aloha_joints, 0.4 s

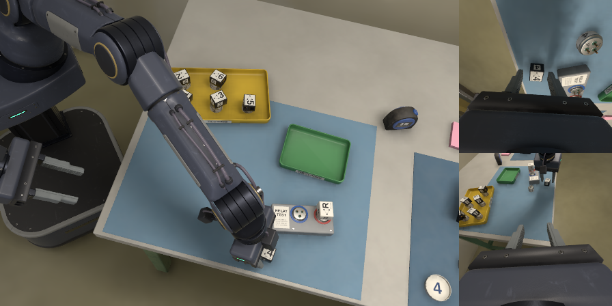R joints -46 45 -20 116 -50 -30 26, 455 136 157, 41 73 -55, 87 -49 0, 48. L joints 14 68 -6 37 -27 53 34, 711 426 35, 26 22 -94, -64 77 0, 51. Torso joints 514. Camera 808 243 865, -36 24 -90, 46 89 6
[0.249, 1.188, -0.100, 0.651, -0.468, 0.917, 0.589, 0.47, -0.794, 0.786, -0.347, 2.017, -0.877, -0.531, 0.447, 0.43, 0.514]

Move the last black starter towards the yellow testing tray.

[0.253, 1.195, -0.100, 0.650, -0.467, 0.910, 0.590, 0.10, -0.794, 0.786, -0.347, 2.017, -0.877, -0.531, 0.447, 0.43, 0.514]
